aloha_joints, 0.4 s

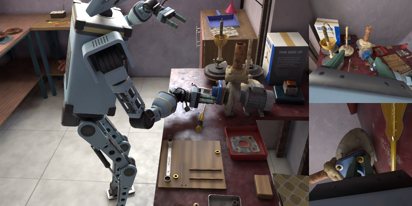R joints 33 7 -45 83 -65 -66 4, 569 -147 835, 91 -38 -15, -9 17 -98, 18. L joints 65 55 -28 130 -110 57 14, 491 167 1180, 64 -67 -39, -72 -69 0, 90. Torso joints 473. Base. Camera -49 -1456 1773, 18 82 -55, 97 -25 -6
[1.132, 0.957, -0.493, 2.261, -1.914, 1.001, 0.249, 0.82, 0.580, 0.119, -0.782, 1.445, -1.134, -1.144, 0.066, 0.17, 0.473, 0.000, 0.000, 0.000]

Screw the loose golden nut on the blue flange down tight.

[1.132, 0.957, -0.493, 2.260, -1.914, 1.002, 0.249, 0.82, 0.621, 0.157, -0.856, 1.445, -1.076, -1.206, -0.418, 0.30, 0.473, 0.000, 0.000, 0.000]
